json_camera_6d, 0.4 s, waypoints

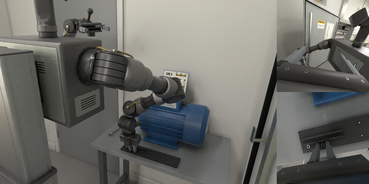R -32 328 1098, 12 80 58, 90 17 -41, 19. L -208 -315 961, 53 36 -77, -85 22 -48, 110. Base. Camera 701, 2 -94 -33
{"right": {"position": [-0.032, 0.328, 1.098], "rotation": [0.427, -0.572, 0.700, 0.896, 0.165, -0.412], "gripper": 0.019}, "left": {"position": [-0.208, -0.315, 0.961], "rotation": [0.004, -0.908, -0.419, -0.850, 0.217, -0.479], "gripper": 0.110}, "base": [0.000, 0.000, 0.000]}

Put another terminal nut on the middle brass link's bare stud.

{"right": {"position": [-0.032, 0.329, 1.099], "rotation": [0.427, -0.572, 0.700, 0.896, 0.166, -0.412], "gripper": 0.007}, "left": {"position": [-0.208, -0.315, 0.960], "rotation": [0.004, -0.908, -0.419, -0.850, 0.217, -0.479], "gripper": 0.110}, "base": [0.000, 0.000, 0.000]}
